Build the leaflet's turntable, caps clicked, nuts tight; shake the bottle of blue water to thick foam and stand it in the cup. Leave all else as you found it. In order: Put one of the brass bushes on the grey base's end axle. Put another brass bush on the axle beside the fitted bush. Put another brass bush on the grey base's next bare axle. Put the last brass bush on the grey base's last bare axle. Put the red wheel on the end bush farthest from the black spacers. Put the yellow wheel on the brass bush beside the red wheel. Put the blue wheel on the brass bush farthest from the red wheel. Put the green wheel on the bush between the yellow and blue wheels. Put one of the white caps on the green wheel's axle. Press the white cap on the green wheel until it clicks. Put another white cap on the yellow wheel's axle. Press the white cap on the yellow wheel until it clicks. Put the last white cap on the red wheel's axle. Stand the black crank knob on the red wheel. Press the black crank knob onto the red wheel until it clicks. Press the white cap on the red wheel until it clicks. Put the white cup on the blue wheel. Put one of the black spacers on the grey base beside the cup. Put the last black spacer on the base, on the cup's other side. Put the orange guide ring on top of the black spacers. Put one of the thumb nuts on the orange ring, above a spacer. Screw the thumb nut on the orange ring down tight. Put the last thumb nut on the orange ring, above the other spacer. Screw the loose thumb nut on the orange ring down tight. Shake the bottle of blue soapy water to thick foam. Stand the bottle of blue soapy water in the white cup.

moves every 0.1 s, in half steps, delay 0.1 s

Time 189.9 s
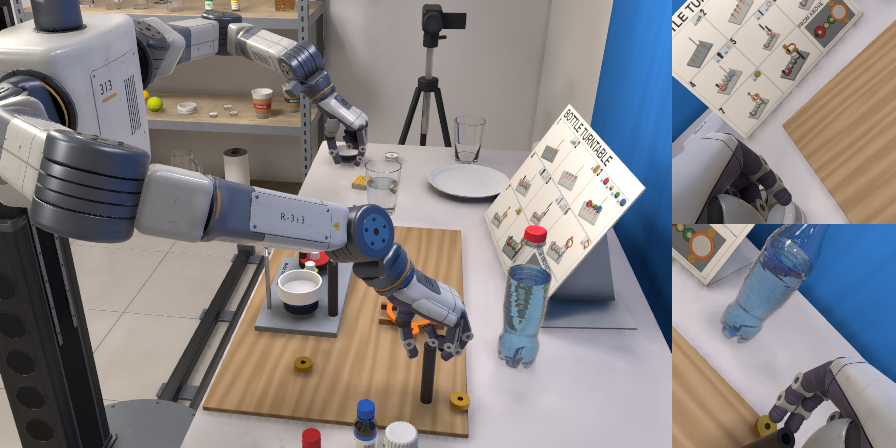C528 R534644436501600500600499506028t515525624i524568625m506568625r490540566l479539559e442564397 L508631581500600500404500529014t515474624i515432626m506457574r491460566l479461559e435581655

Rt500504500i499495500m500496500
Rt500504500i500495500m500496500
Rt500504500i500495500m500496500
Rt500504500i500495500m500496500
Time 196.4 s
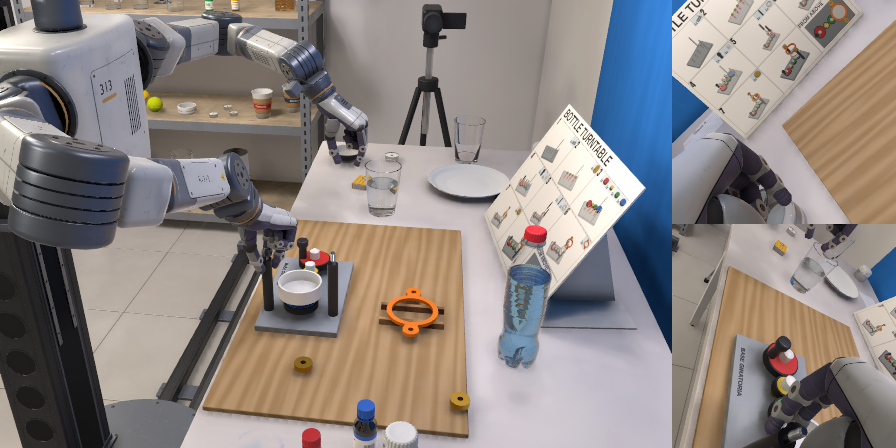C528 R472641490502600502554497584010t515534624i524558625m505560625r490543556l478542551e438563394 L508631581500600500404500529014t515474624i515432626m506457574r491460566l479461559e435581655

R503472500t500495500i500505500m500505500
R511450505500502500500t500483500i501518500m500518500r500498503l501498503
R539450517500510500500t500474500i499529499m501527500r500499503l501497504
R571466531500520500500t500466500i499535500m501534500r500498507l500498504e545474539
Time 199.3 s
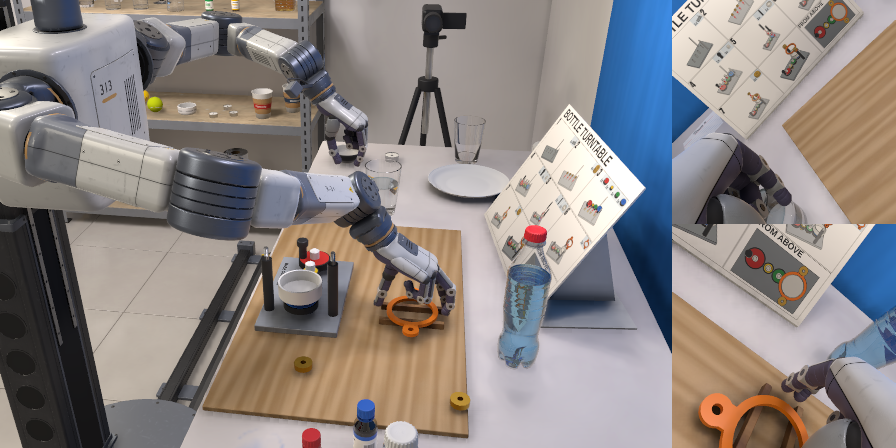C528 R534659487500600500599500485096t515490624i524604625m506604626r490540566l479539559e466579426 L508631581500600500404500529014t515474624i515432626m506457574r491460566l479461559e435581655

R498512501
R500512500
R500508500
hold
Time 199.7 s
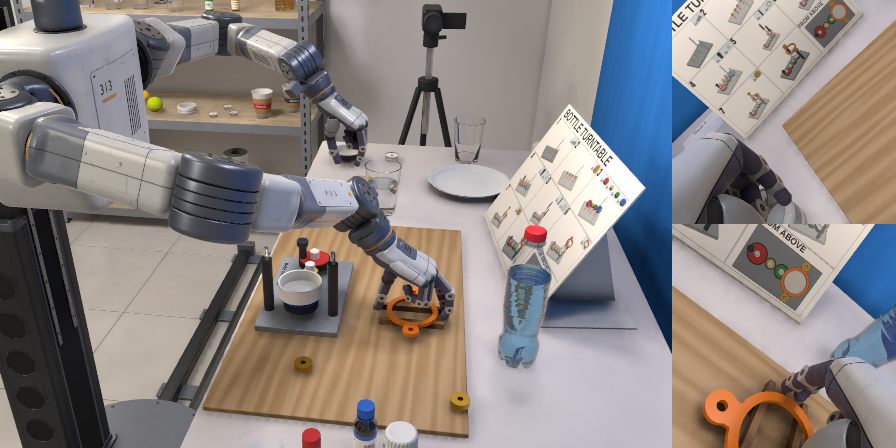C528 R534661487500600500599500484096t515490624i524604625m506604626r490540566l479539559e466581427 L508631581500600500404500529014t515474624i515432626m506457574r491460566l479461559e435581655

R501500502
hold
hold
Rt500507501i500494501m500496500
Ri500493501
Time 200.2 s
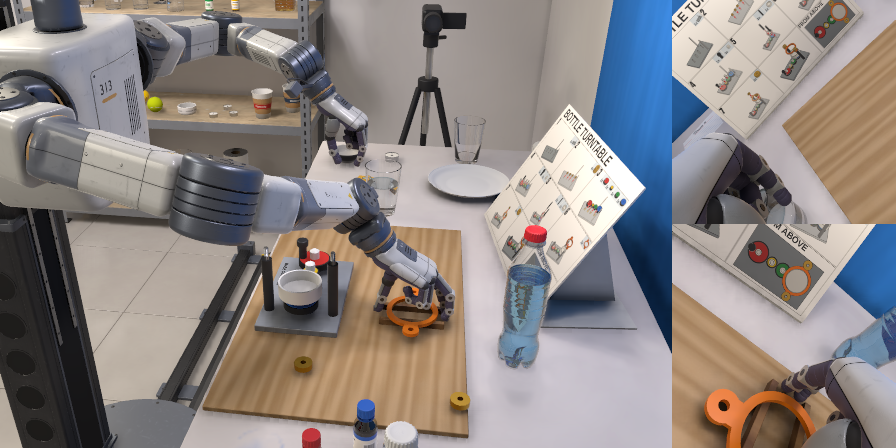C528 R534662487501600500599499484096t515490624i524604625m506604626r490540566l479539559e466581427 L508631581500600500404500529014t515474624i515432626m506457574r491460566l479461559e435581655

Rt500506500i500494500m500496499
Rt500504500i500496500m500496500
Rt500504500i500496500m500495500
Rt500499500i500501500m500495500
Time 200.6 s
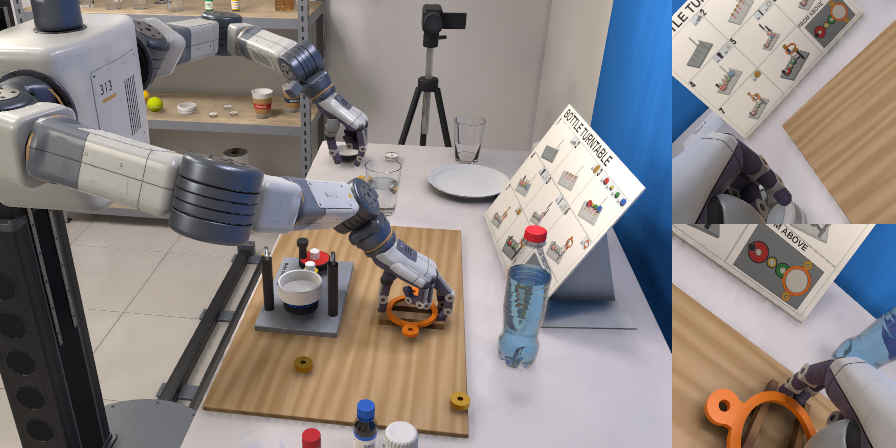C528 R534662487501600500599499484086t515497624i524597625m506599625r490540566l479539559e466581427 L508631581500600500404500529014t515474624i515432626m506457574r491460566l479461559e435581655

Rm500495500
Rt500507501i500498500m500499500
Rt500517501i500492501m500496500r500500497l500500498
Rt500525501i499489501m500493500l501500497
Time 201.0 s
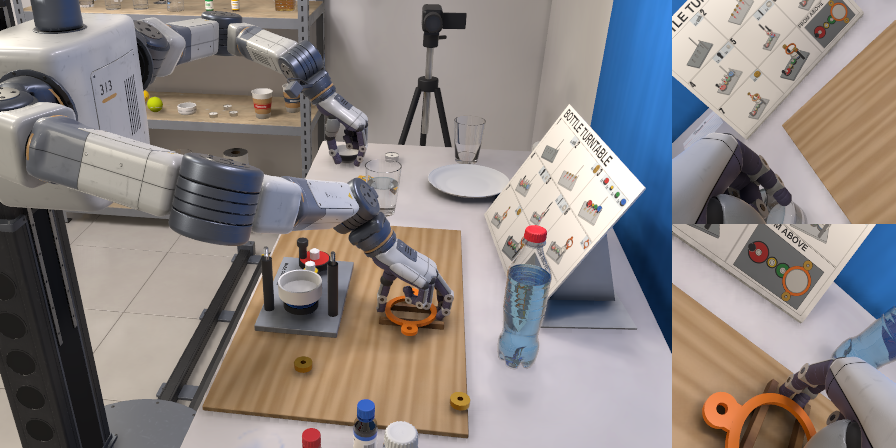C528 R534662487501600500599499484085t515496624i524597625m506595625r490540566l479539559e466581427 L508631581500600500404500529014t515474624i515432626m506457574r491460566l479461559e435581655

R500496500i499489501m500490500r500500497
R500474500t501522500i499488501m500488500r500500497l501501497e499478496
R499444498r500500497e497464490
R494414499l500500498e496448483
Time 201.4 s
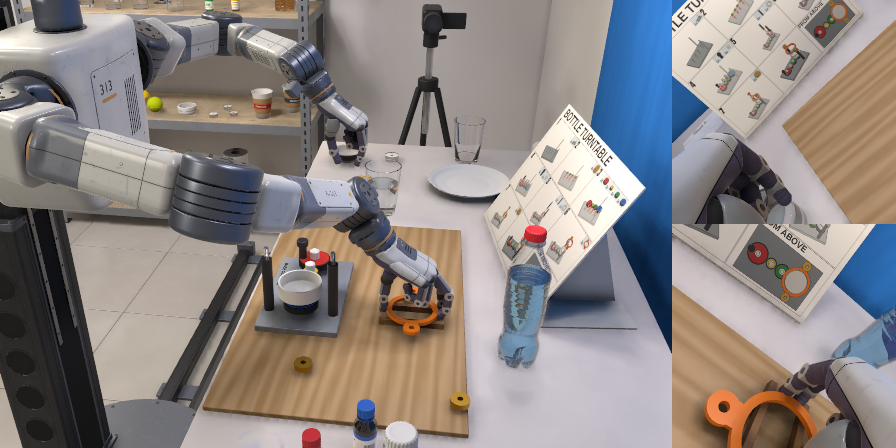C528 R534660487501600500599499484081t515500625i524596625m506596625r490540563l479539556e466580427 L508631581500600500404500529014t515474624i515432626m506457574r491460566l479461559e435581655

R486400500500496500500m500489500r500500497l500500498e488442476
R477404502500474500500e478442462
R464422501500452503500r500501497l500501498e467448450
R454442501501438502500e459462443
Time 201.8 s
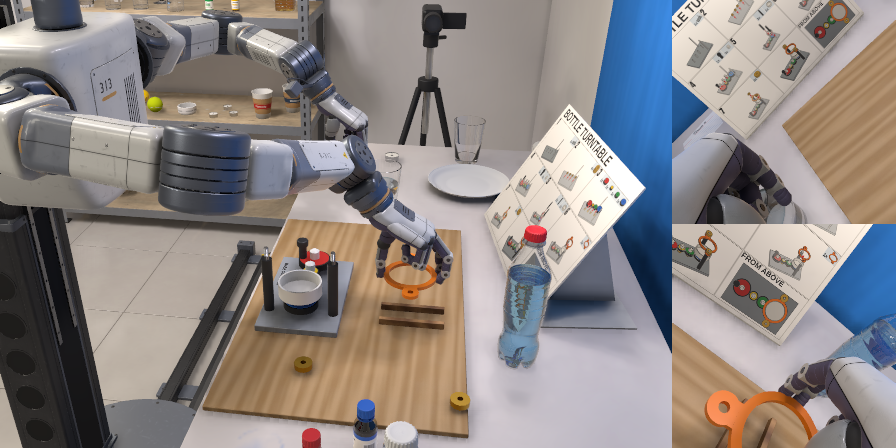C528 R531642487501600500600499491081t515500625i524595625m506596625r490540559l479540553e464569421 L508631581500600500404500529014t515474624i515432626m506457574r491460566l479461559e435580655

R446450499500434500500e455468444
R437460501500432500500r500501498l500501499e453476445
R431470503501430502500e454482449
R431474503501430502500e456484455
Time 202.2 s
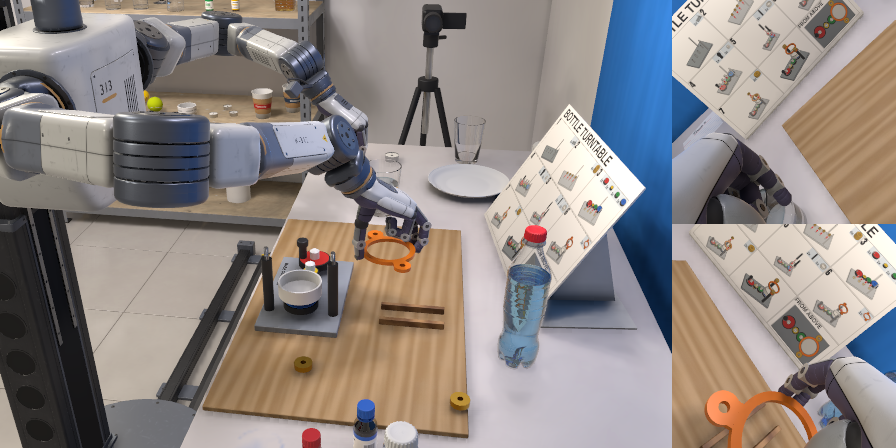C528 R521631487501600499594500535081t515500625i524595625m506596625r490541557l478541552e455562410 L508632581500600500404500529014t515474624i515432626m506457574r491460566l479461559e435581655

R430478501501432502500t502521500r499501499
R430480501501432502500
R430480501501432502500
R428484502501430502500
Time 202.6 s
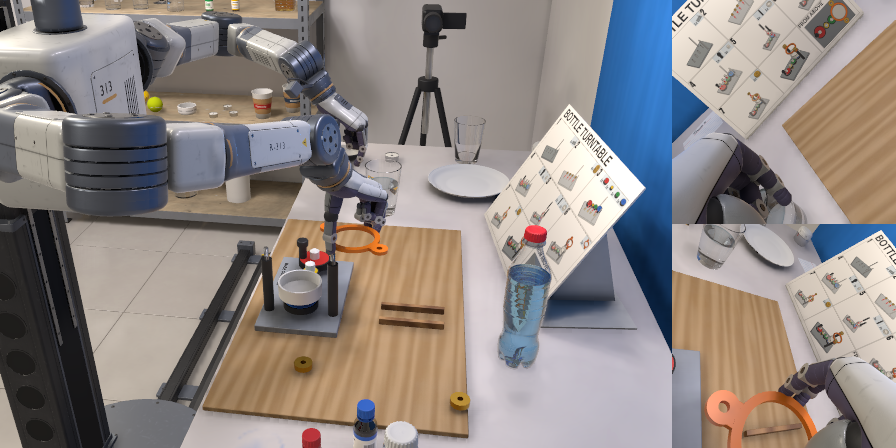C528 R506626488500600500566500575081t516500624i524595625m506596625r490542556l478542551e447560402 L508631581500600500404500528014t515474624i515432626m506457574r491460566l479461559e435581655

R426490503501432502500
R432502501501442502500e488522486
R440514501500456503500
R460526502498476501500
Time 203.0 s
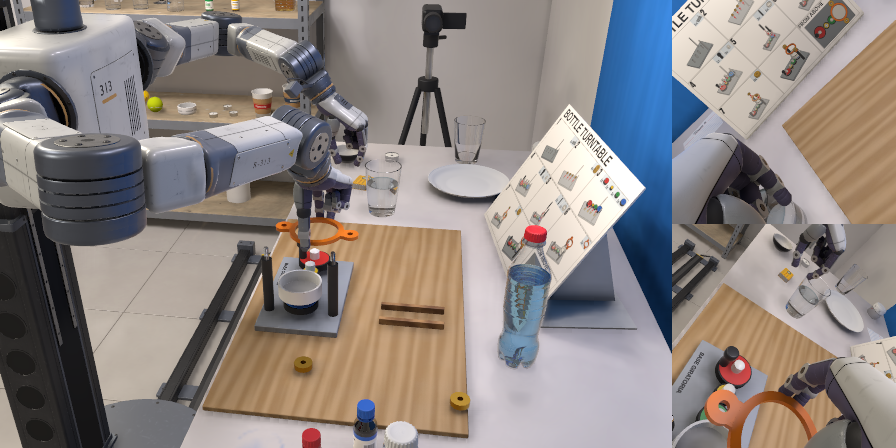C528 R492624488501600501526499597081t516500624i524595625m506596625r490543556l478542551e442564397 L508631581500600500404500529014t515474624i515432626m506457574r491460566l479461559e435581655

R478532501
R493522500501498502500
hold
hold
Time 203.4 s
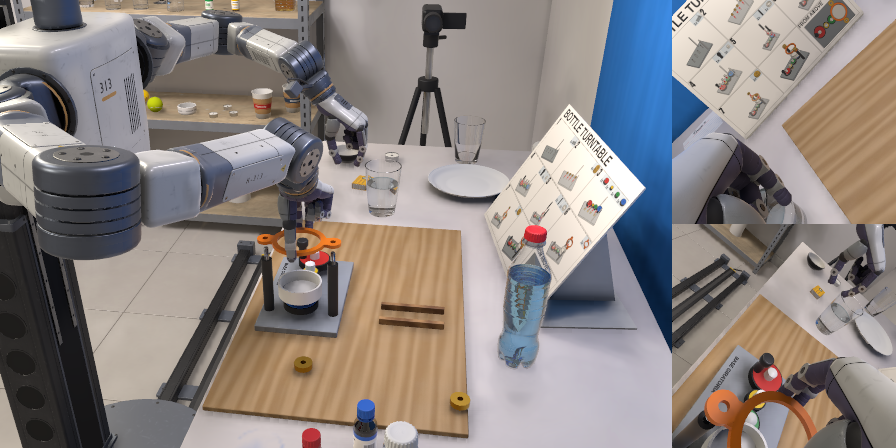C528 R486629488500600500515500599081t516500624i524595625m506596625r490543556l478542551e442567396 L508632581500600500404500529014t515474624i515432626m506457574r491460566l479461559e435580655

hold
Rt500521500
R499502498500502500500
R499504498500504500500
R499508498
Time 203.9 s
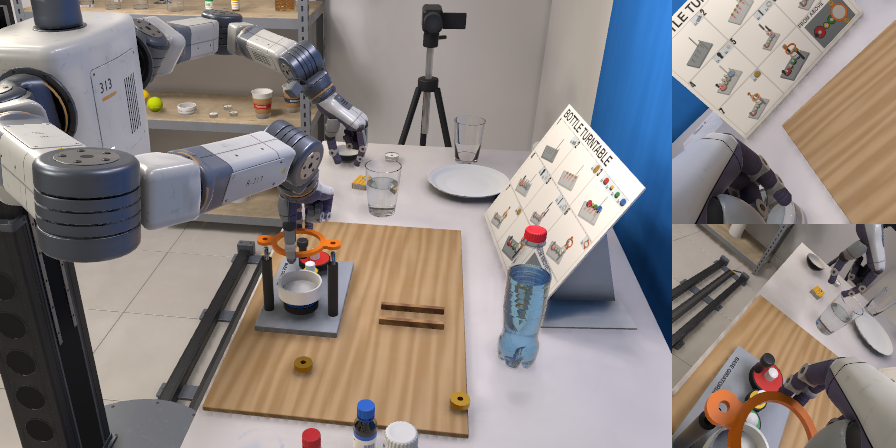C528 R486629488500600501516499599081t516500624i524595625m506596625r490543556l478542551e441567396 L508631581500600500404500529014t515474624i515432626m506457574r491460566l479461559e435580655

R502510499
R502512499
R500512500
R500510500
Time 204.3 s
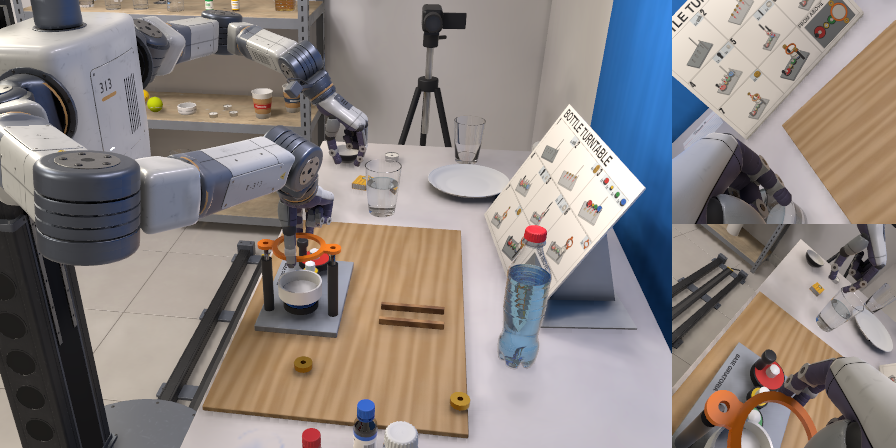C528 R486631488500600501517499599081t515500624i524595625m506596625r490543556l478542551e441568396 L508631581500600500404500529014t515474624i515432626m506457574r491460566l479461559e435580655

R500510500
R500512500
R500512500
R500512500
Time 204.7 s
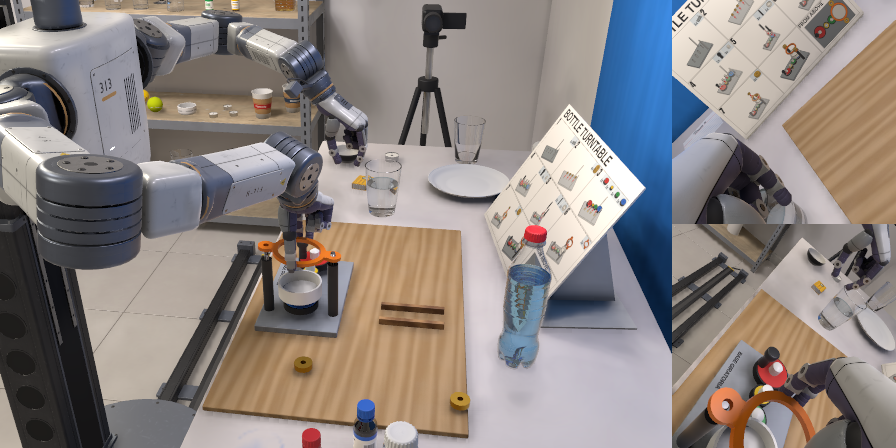C528 R486633488500600501517499599081t515500624i524595625m506596625r490543556l478542551e442569396 L508631581500600500404500529014t515474624i515432626m506457574r491460566l479461559e435580655

R500512500
R500512500
R500510500
R500510500
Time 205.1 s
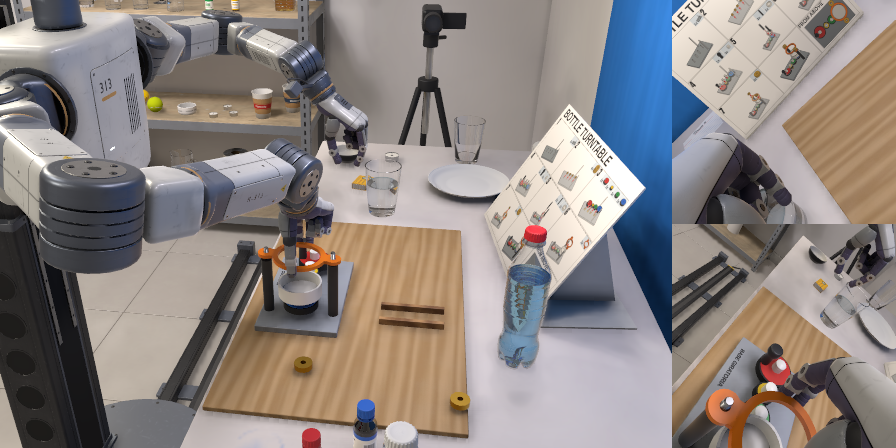C528 R486636488500600501517499599081t515500624i524595625m506596625r490543556l478542551e442571396 L508631581500600500404500529014t515474624i515432626m506457574r491460566l479461559e435580655

R500510500
hold
R500500500
hold
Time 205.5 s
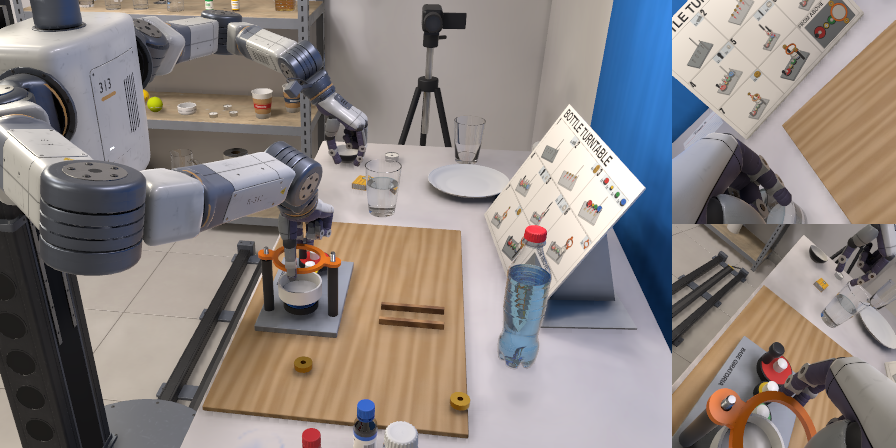C528 R486637488500600501517499599081t515500624i524595625m506596625r490543556l478542551e442571396 L508631581500600500404500529014t515474624i515432626m506457574r491460566l479461559e435580655

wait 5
R499502498
R500506500
hold
hold
Rt500518501i499490501m500491500
R500502500t500508501i499496501m500496500
Rt500499500i500501500m500501500
R500496497t500497500i500503500m500503500
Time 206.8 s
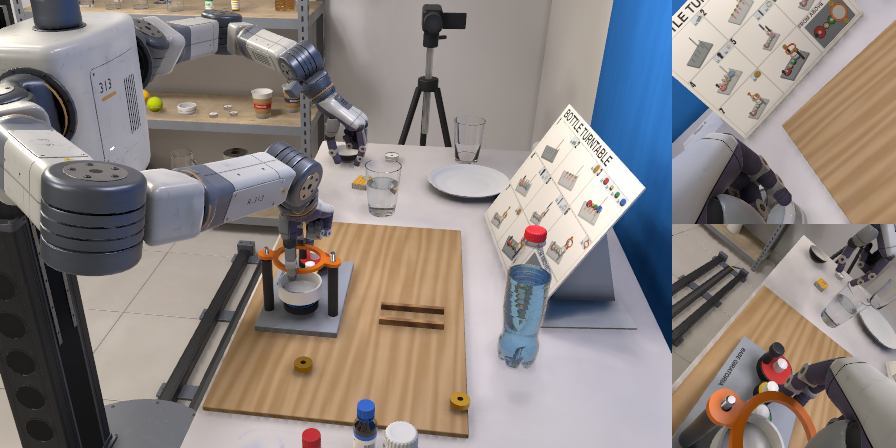C528 R486637488500600501517499599082t515499624i524596625m506596625r490543556l478542551e442571396 L508631581500600500404500529014t515474624i515432626m506457574r491460566l479461559e435580655

R500478497t500496500i500505500m500505500
R500456490500502500500t500494500i500506500m500506500r500500503l501498502
R502446464499514498500t500496500i500503500m500504500r500499504l501498503
R505452435499530498500m500501500r500498507l500498506
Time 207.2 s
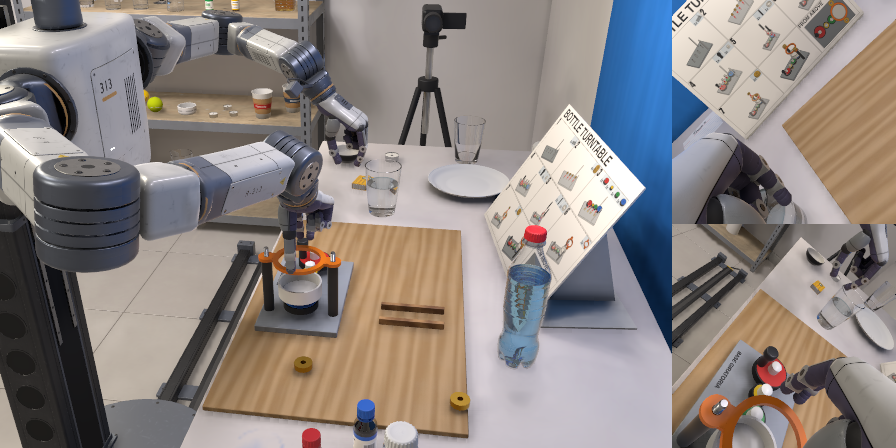C528 R486631487500600501518499598095t515493624i524603625m506602625r490542557l478541552e441570395 L508631581500600500404500529014t515474624i515432626m506457574r491460566l479461559e435580655

R505474411500546500500i500499500m500499500l500499505e422484455
R506498398500556500500i500499500r500500504e412492455
R506524395500560500500m500499500r500500502l501500502e413504461
R506544405500560500500r500500502l501500502
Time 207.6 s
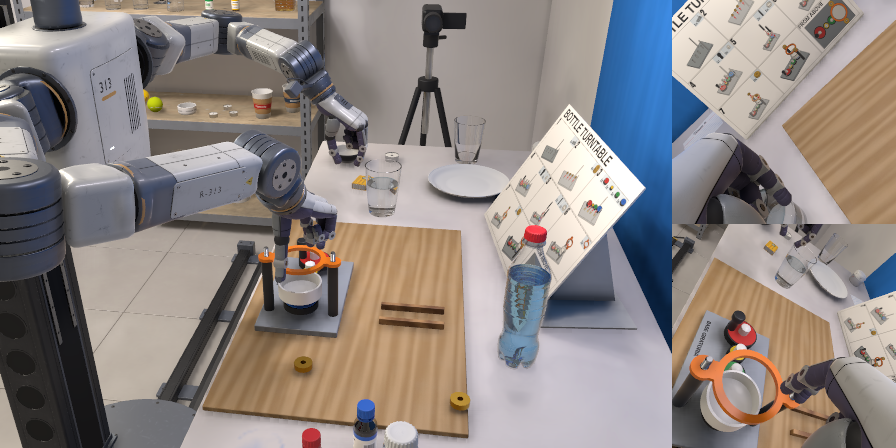C528 R487627468501600500550499587095t515492624i524601625m506602625r490541564l478539558e426566387 L508631581500600500404500529014t515474624i515432626m506457574r491460566l479461559e435580655

R504568426498552501500
R505584448498542501500r500500502
R504588470500524500500
R502582486500510500500
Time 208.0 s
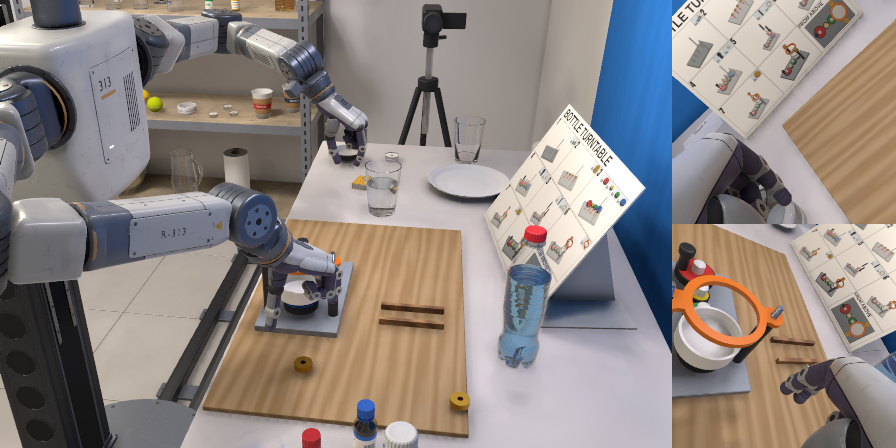C528 R488641454500600500576500565095t515492624i524601625m506602625r490541566l479539560e415571382 L508631581500600500404500528014t515474624i515432626m506457574r491460566l479461559e435580655

R500572497
R498562501e519514506
R500548500e512512504
R500534500e511512505
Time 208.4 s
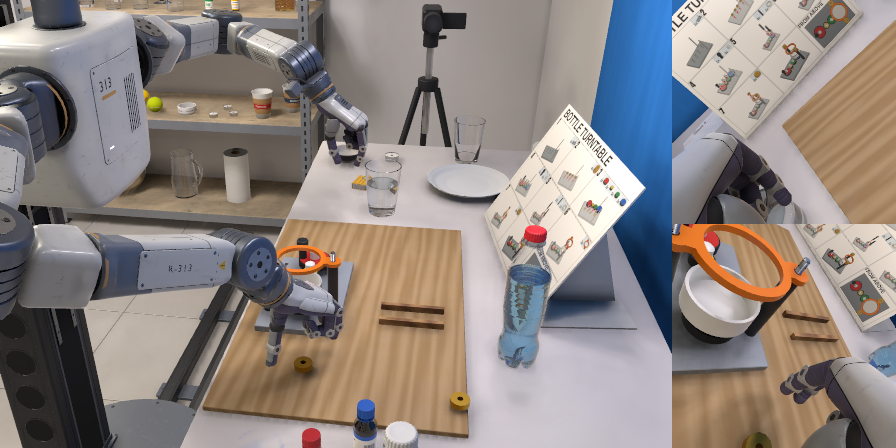C528 R488656453500600500577500564095t515492624i524601625m506602625r490541566l479539560e417576383 L508631581500600500404500529014t515474624i515432626m506457574r491460566l479461559e435580655

R500518500
hold
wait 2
Rt500512500i500488500m500488500
hold
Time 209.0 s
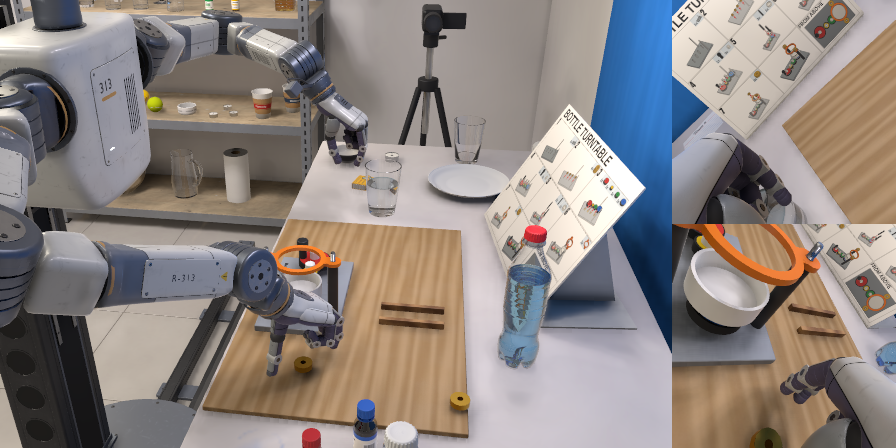C528 R488659453500600500577500564095t515492624i524601625m506602625r490541566l479539560e418577383 L508631581500600500404500529014t515474624i515432626m506457574r491460566l479461559e435580655

Rt500510500i500490500m500489500
Rt500509500i500490500m500488500
Rt500511500i500489500m500488500
Rt500511500i500490500m500488500
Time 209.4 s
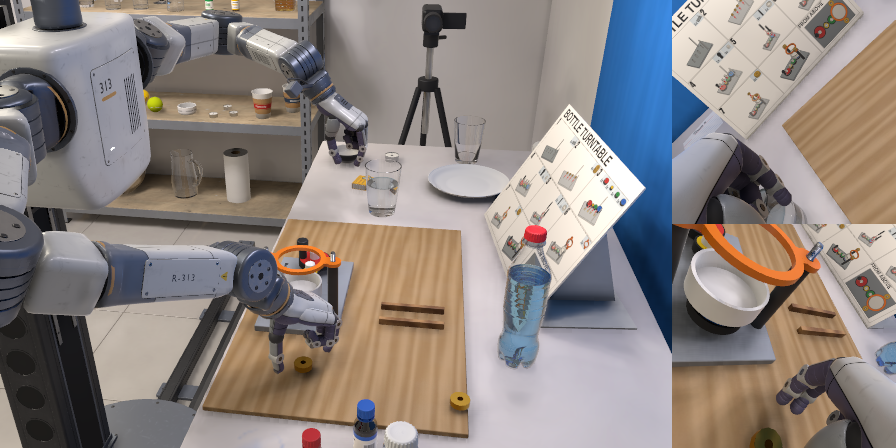C528 R488659453500600500577500564067t515505625i524587626m506587626r490541566l479539560e418577383 L508631581500600500404500529014t515474624i515432626m506457574r491460566l479461559e435580655

Rt500509500i500496500m500495500
Rt500502500i500495500m500495500
Rt500502500
Rt500503500
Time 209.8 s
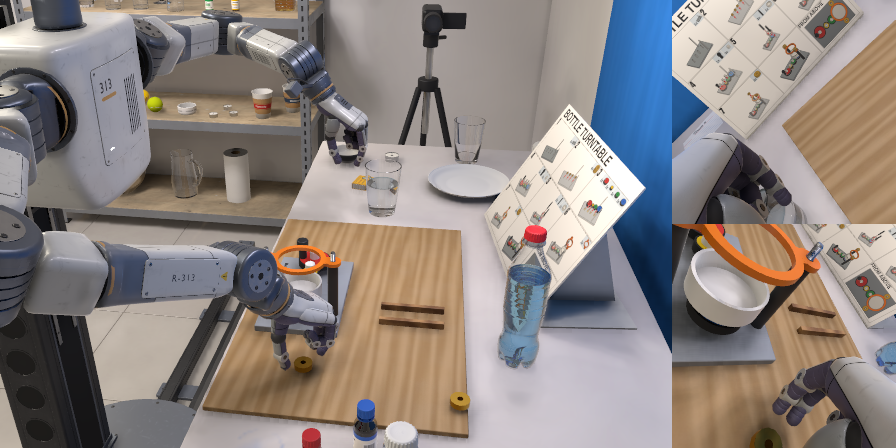C528 R488659453500600500577500564046t515516625i524577626m506576626r490541566l479539560e418577383 L508631581500600500404500529014t515474624i515432626m506457574r491460566l479461559e435580655

Rt500505499i500497499m500497499r500500499
Rt500503500i500499500m500499500r500499500
hold
Rm500501500
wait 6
R500502500
R500506500
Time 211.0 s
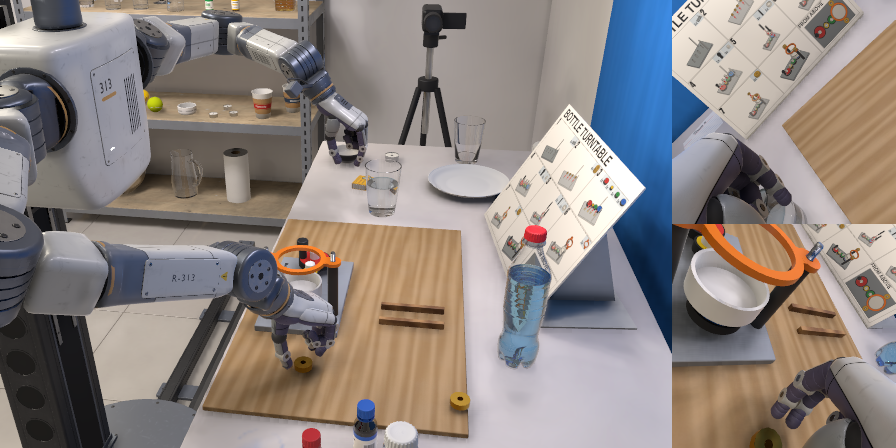C528 R488659453500600500577500564039t515520625i524574626m506574625r490540566l479539560e418577383 L508631581500600500404500529014t515474624i515432626m506457574r491460566l479461559e435580655

R501510502
R501512502
R501512502
R500510500
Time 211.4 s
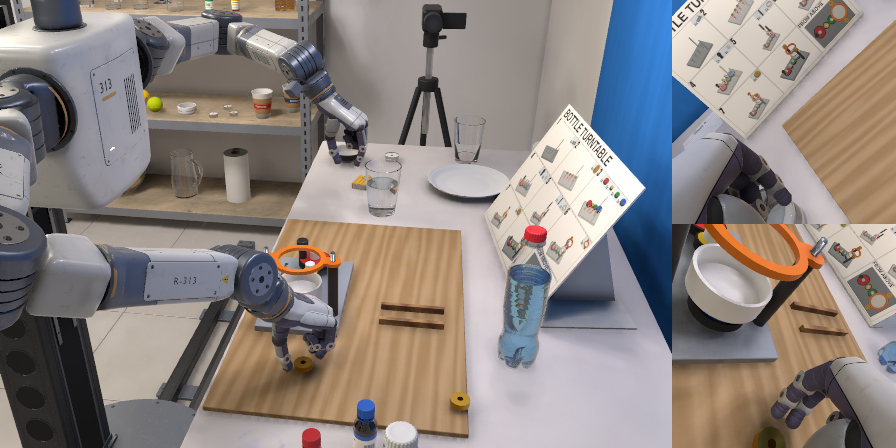C528 R489661453500600500577500564039t515520625i524574626m506574625r490540566l479539560e419578383 L508631581500600500404500529014t515474624i515432626m506457574r491460566l479461559e435580655

R500510500
R500510500
R500510500
hold
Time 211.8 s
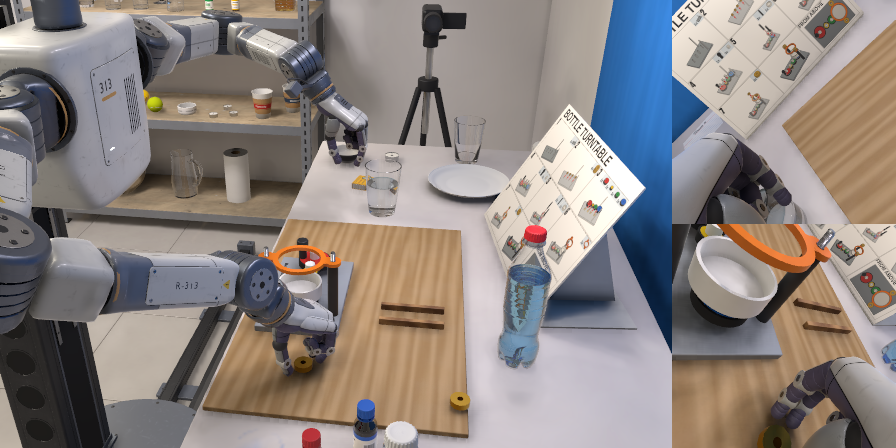C528 R489663454500600500577500564039t515520625i524574626m506574625r490540566l479539560e419579384 L508631581500600500404500529014t515474624i515432626m506457574r491460566l479461559e435580655

hold
hold
Rt500506499i500494499m500495500
hold
Rt500506500i500494500
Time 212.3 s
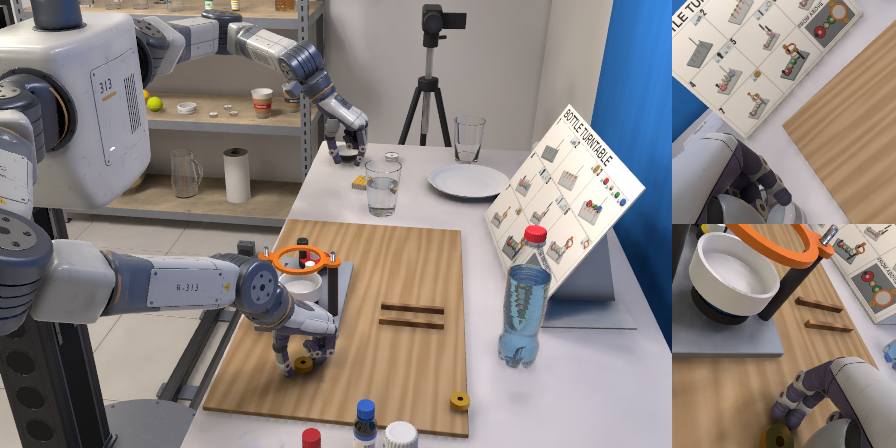C528 R489663454500600500577500564037t515521625i524573626m506573625r490540566l479539560e419579384 L508631581500600500404500529014t515474624i515432626m506457574r491460566l479461559e435580655

Ri500496500m500495500
Rt500503500i500496500
Rt500504500i500495500m500495500
Rt500502500i500498500m500495500
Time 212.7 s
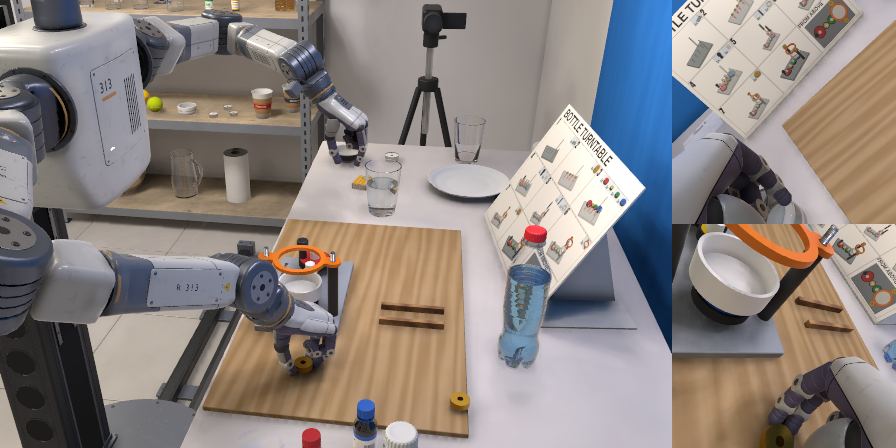C528 R489663454500600500577500564025t515526625i524566625m506566625r490540566l479539560e419579384 L508631581500600500404500529014t515474624i515432626m506457574r491460566l479461559e435580655

Rt499500500i500501500m500495500
Rt500507498i499497499m500498499r500500499
Rt501514496i499494498m500497497r500500497l500500498
Rt501512497i499495499m500498498l501500497
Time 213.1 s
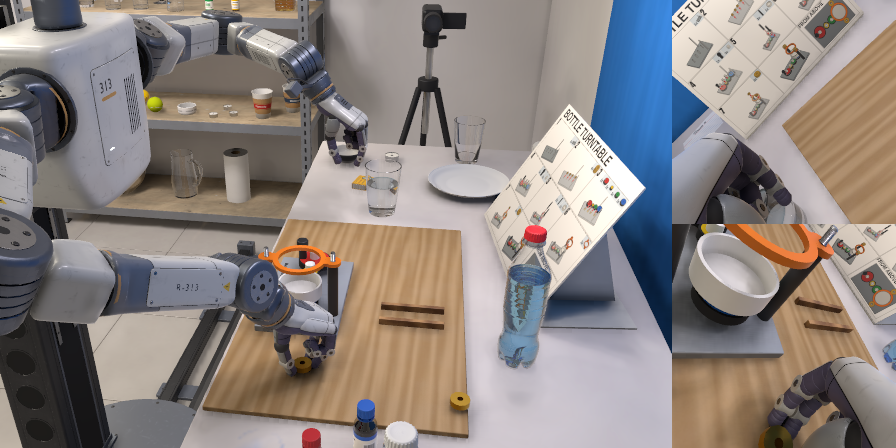C528 R489663454500600500577500564024t515526625i524565625m506563626r490540566l479539560e419579384 L508631581500600500404500529014t515474624i515432626m506457574r491460566l479461559e435580655

Rt501511497i499495499m500496498r500500497
R501486502t501511497i499494498m500495498r500500497l501501497
R501462502r500500497
R503434508500498500500r500500497l500500498
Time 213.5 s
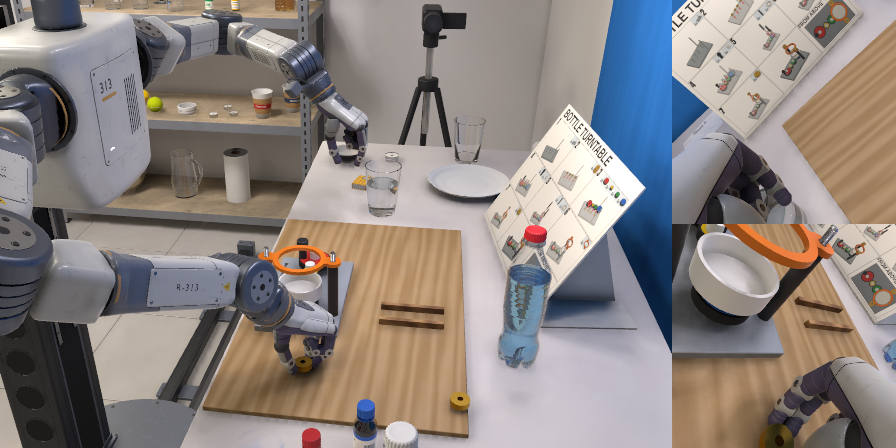C528 R489663454500600500577500564021t515528624i523565625m506564625r490540562l479539556e419579384 L508631581500600500404500529014t515474624i515432626m506457574r491460566l479461559e435580655

R504414517500492500500m500495499r500501497l500500498
R510404532500476500500t501512497i499493498l500500498
R519402551500456500500t501514496i499492498m500494498r500501497l500501498e539458517
R527408569500442500500t501515496m500493497r500501498l500501498e563460526
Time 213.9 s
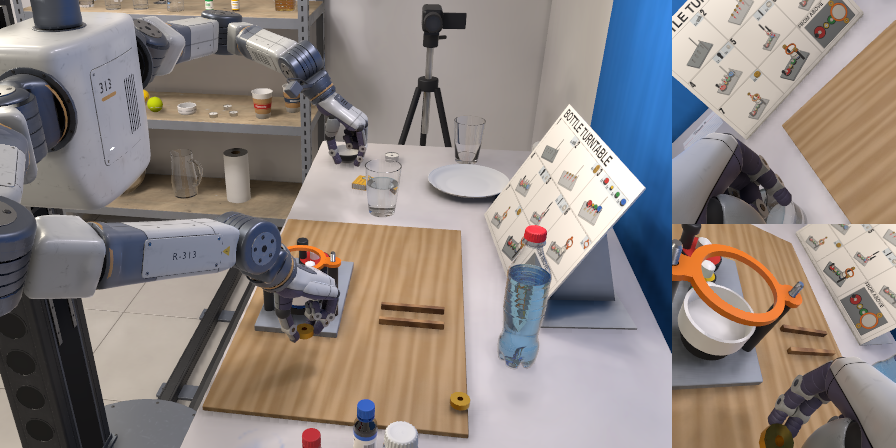C528 R490647457500600500573500569021t515528624i523565625m506564625r490540559l479540554e418573383 L508631581500600500404500529014t515474624i515432626m506457574r491460566l479461559e435580655

R531418581500436500500t501516496i499491498e583468541
R530432584500440503500r500501499l500501499
R528444581501446502500r500501499l500501499
R524462571501456502500
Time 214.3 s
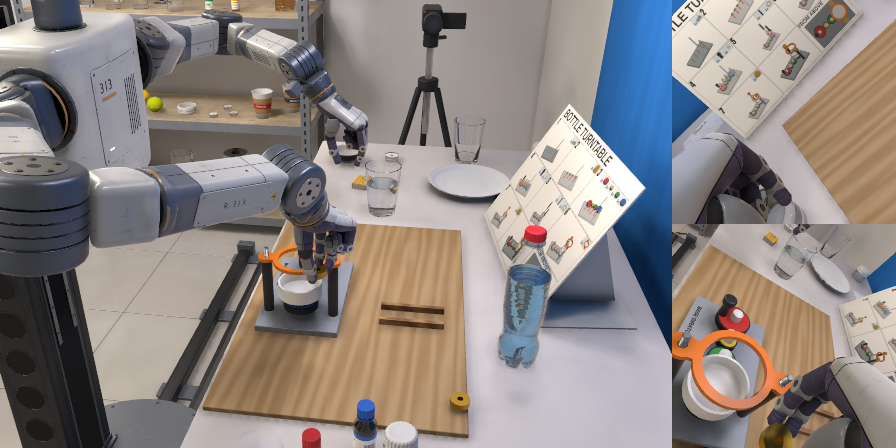C528 R495630472500600499538501592021t515529624i524564625m507564625r490541557l478541552e433567391 L508631581500600500404500528014t515474624i515432626m506457574r491460566l479461559e435580655

R520482562500468500500
R515502546500482500500t502516495r499501499
R510520525
R504522509t501511497i499494498m499496498
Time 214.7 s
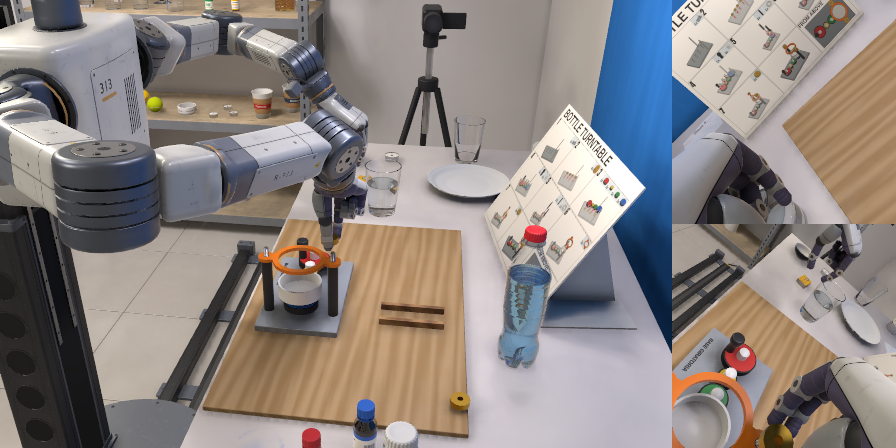C528 R500625485499600499515501599021t515529624i524564625m507564625r490542556l478542551e446567400 L508631581500600500404500528014t515474624i515432626m506457574r491460566l479461559e435580655

R501514502502500499500
hold
hold
hold
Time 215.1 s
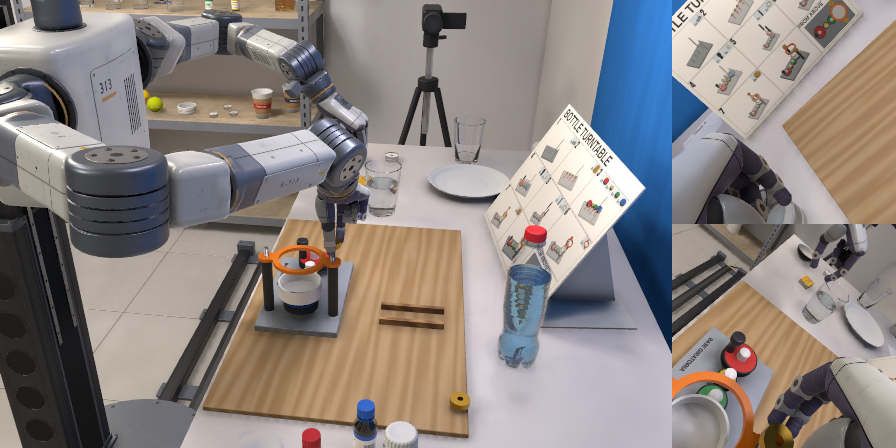C528 R500628486500600500515500599021t515529624i524565625m506564625r490543556l478542551e447569401 L508631581500600500404500529014t515474624i515432626m506457574r491460566l479461559e435580655

R500500500500500503500
R502502499500500507500
R502506499501500509500e507498507
R502508499
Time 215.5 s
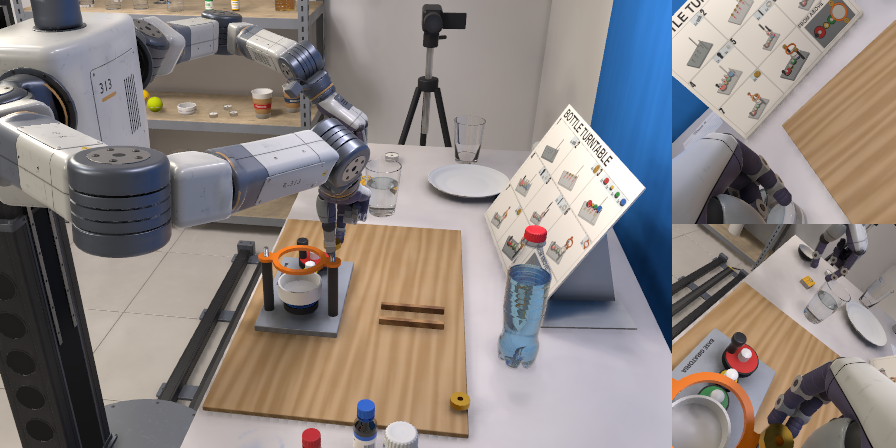C528 R500629486497600500515500599021t515529624i524565625m506564625r490543556l478542551e448569401 L508631581500600500404500529014t515474624i515432626m506457574r491460566l479461559e435580655

R500510500
R500512500
R500512500
R500512500
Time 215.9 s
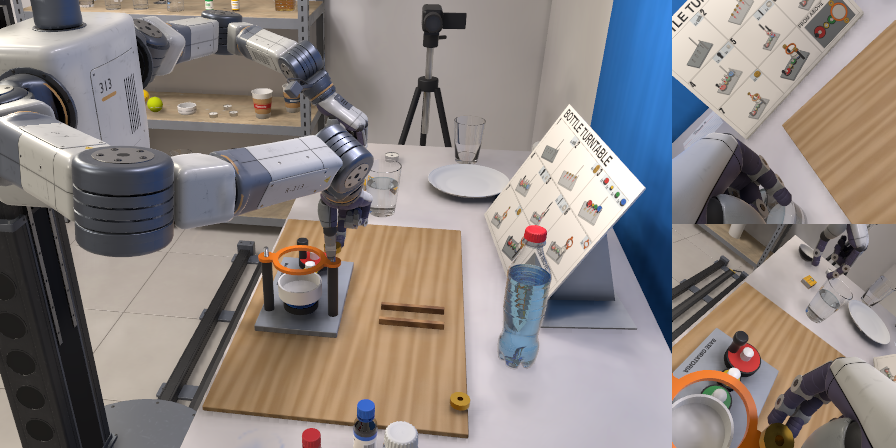C528 R500631486495600501515500599021t515529624i524565625m506564624r490543556l478542551e448569402 L508631581500600500404500528014t515474624i515432626m506457574r491460566l479461559e435580655

R500512500
R499512498
R499508498
hold
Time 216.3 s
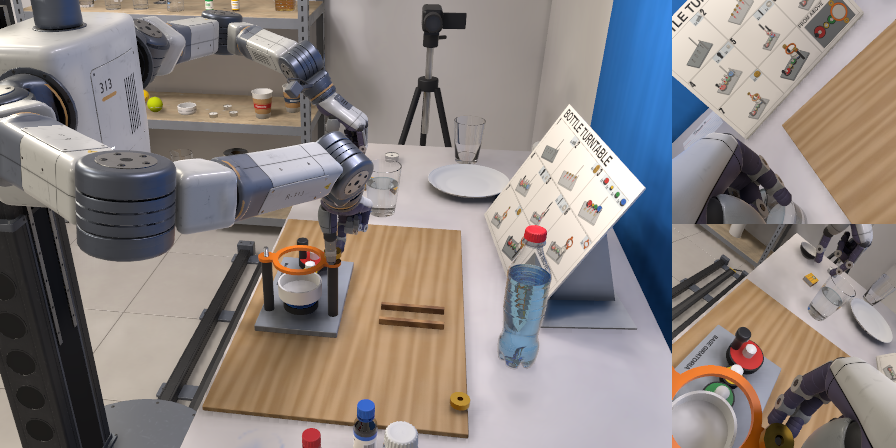C528 R500633486495600501515500599021t515529624i524565625m506565625r490543556l478542551e448571402 L508631581500600500404500529014t515474624i515432626m506457574r491460566l479461559e435580655

Rt501512497i499491498m500494499
Rt501510497i499492498m500495499
Rt502512497i499491498
R499502498500504500500t502516495i498489497m500492497
R499502498500528500500t503522493i498486496m500489496
R499502498498552501500t503523492i498486495e484466487
R499502498498564501500t503524492i498485495m500489496e483444490
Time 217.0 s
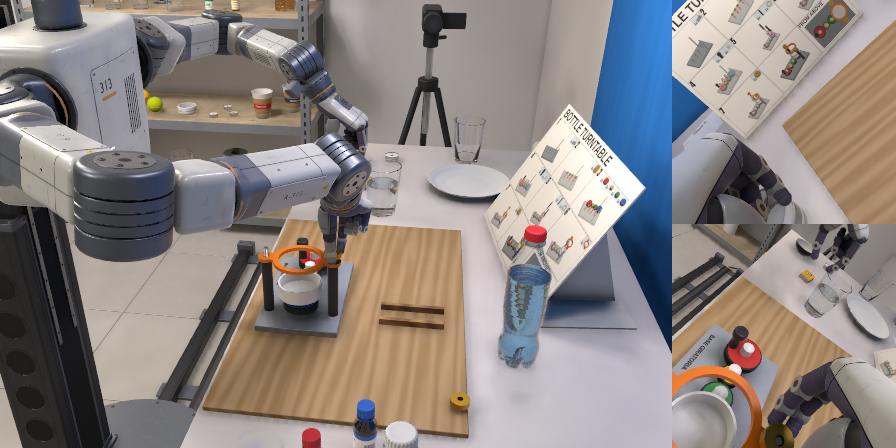C528 R500633486495600501521500598020t515529624i524565625m506564625r490543556l478542551e448570401 L508631581500600500404500529014t515474624i515432626m506457574r491460566l479461559e435580655

R498502497500566500500
R496502498500566500500t504524492e488470494
R496502498500566500500e490510490
R496502498500572500500
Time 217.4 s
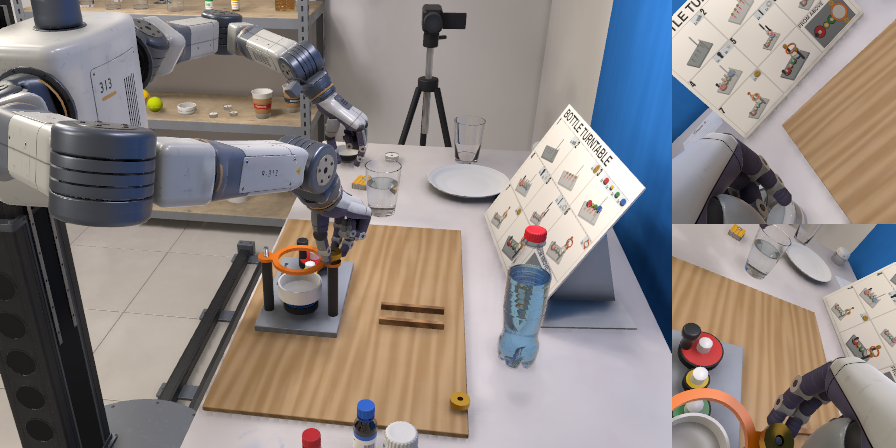C528 R500633486496600502562501579020t514530624i524564625m506564625r490543556l478542551e445561399 L508631581500600500404500529014t515474624i515432626m506457574r491460566l479461559e435580655

R496502498500580500500
R497502500500586500500
R497502500500596500500
R497502500498608501500
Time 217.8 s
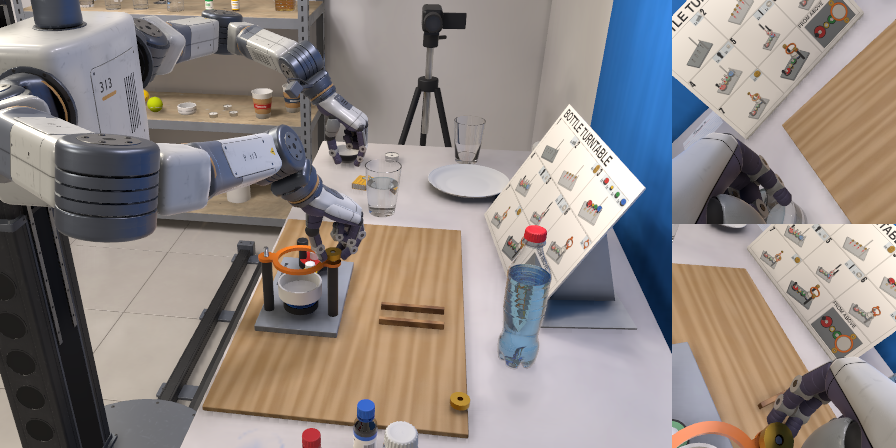C528 R500633486498600504593501536020t514530624i524565625m506564625r490543556l478542551e446565400 L508631581500600500404500529014t515474624i515432626m506457574r491460566l479461559e435580655

R498502501498618501500e574512580
R498502501497624500500
R498502501497628500500e573514603
R500504503498626501500e563480610
